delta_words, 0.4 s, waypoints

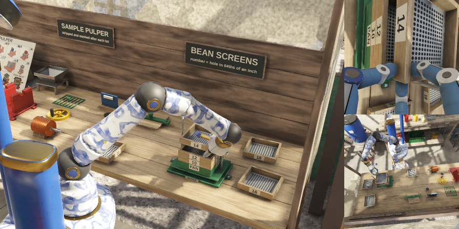R 185 897 1387, -14 71 69, 74 -38 55, 14, tips 0 -15 144, 13 8 145, -13 7 144. Base. Camera 1859, 1 47 88, 100 -3 0

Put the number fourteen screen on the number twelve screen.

R left 3 down 15 near 5 tipnear 3 tipright 2 close 14t500512494i480491487m518489489 B500500500
